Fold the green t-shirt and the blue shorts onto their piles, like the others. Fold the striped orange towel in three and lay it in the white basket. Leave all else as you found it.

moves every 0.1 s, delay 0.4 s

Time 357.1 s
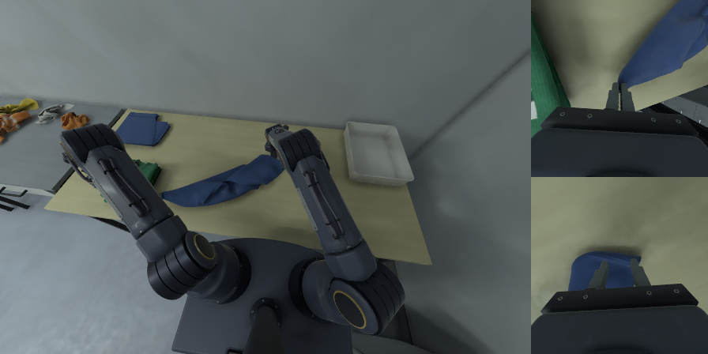C559 R519689395514596524587499451040e520587318 L378689339543590508587461470003e402578317 E508558

R501522500
R500516499
R500508499
hold
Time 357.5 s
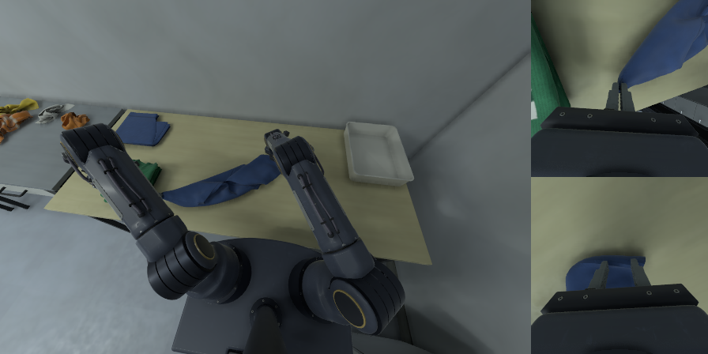C559 R519699396515596523584500445040e520595321 L378689339543590508587461470003e402578317 E508558

hold
R502500499500500500493
hold
hold
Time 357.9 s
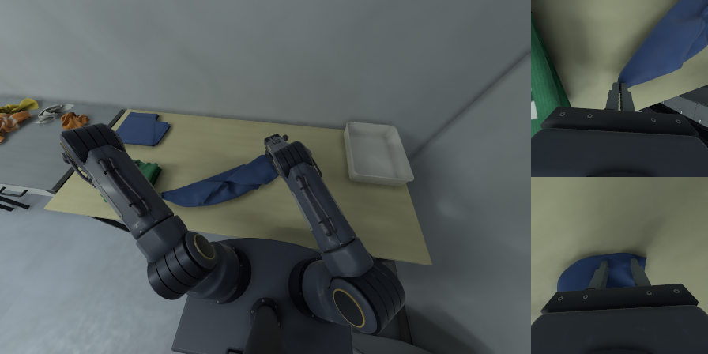C559 R519703397515596523584500446040e520599321 L378689339544590508587460470003e402578317 E508558

hold
hold
hold
hold
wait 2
